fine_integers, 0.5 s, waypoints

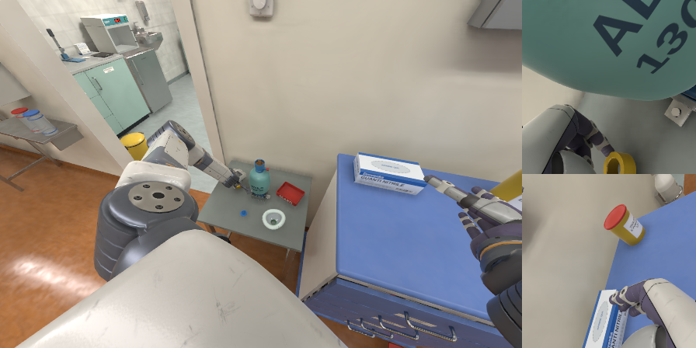R 499 -47 1275, 64 75 -19, 68 -66 -33, 96, tips 15 -12 123, 21 106 124, 4 106 125, -13 107 122, -28 104 102. L 442 605 752, -9 33 -94, -96 -27 0, 18, tips 15 -24 124, 15 -69 126, 7 -45 64, -10 -43 57, -22 -41 52. Base. Head 46 48. Camera 105 57 1528, 46 49 -74, 72 -69 0
49890,-4696,127462,-19182,-5138,-13522,9600,1494,-1202,12307,2111,10564,12424,395,10632,12533,-1255,10667,12163,-2813,10436,10223,44174,60473,75175,-23124,17525,4109,1823,1549,-2366,12418,1510,-6891,12562,657,-4488,6419,-973,-4258,5726,-2165,-4058,5238,0,0,0,8097,8318

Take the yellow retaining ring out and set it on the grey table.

49874,-4706,127469,-19175,-5138,-13527,9600,1492,-1200,12307,2112,10562,12425,393,10631,12533,-1256,10666,12164,-2813,10435,10224,44154,60469,74076,-23105,17514,4107,287,1595,-3137,12262,1592,-6185,12431,658,-4497,6421,-981,-4278,5711,-2133,-4060,5236,10,-16,2,8074,8299
